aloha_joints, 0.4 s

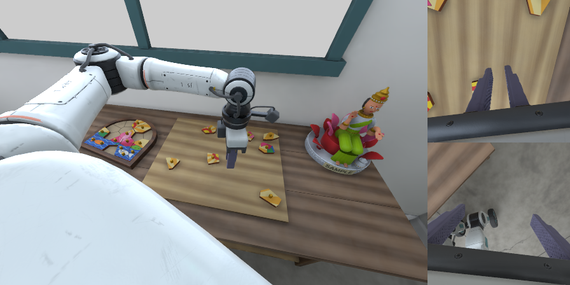R joints -3 106 14 126 -71 89 -116, 321 -366 184, 0 0 -100, -42 -91 0, 128. L joints 89 46 -92 112 -92 88 13, 418 182 75, 0 0 -100, -81 -59 0, 24. Torso joints 326. Base. Head 36 47. Camera 135 46 495, 55 40 -73, 58 -81 0
[1.557, 0.796, -1.609, 1.961, -1.600, 1.534, 0.227, 0.19, -0.046, 1.851, 0.242, 2.203, -1.232, 1.556, -2.033, 1.00, 0.326, 0.000, 0.000, 0.000, 0.621, 0.821]

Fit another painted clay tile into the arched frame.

[1.523, 0.503, -1.608, 1.866, -1.632, 1.525, 0.253, 0.19, -0.044, 1.849, 0.242, 2.203, -1.232, 1.557, -2.033, 1.00, 0.326, 0.000, 0.000, 0.000, 0.619, 0.821]
